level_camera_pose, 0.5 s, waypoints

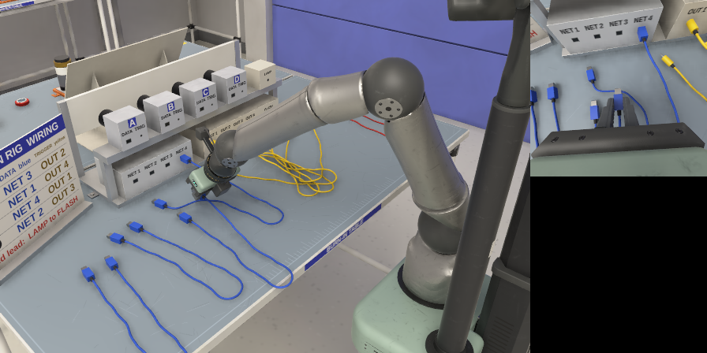R -171 701 1018, -42 79 45, 73 0 68, 15. Base. Camera 752, -1 54 84, 100 2 0
R457675504458579545573500568015 B500500500

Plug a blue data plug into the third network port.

R443673526455579542568500573000
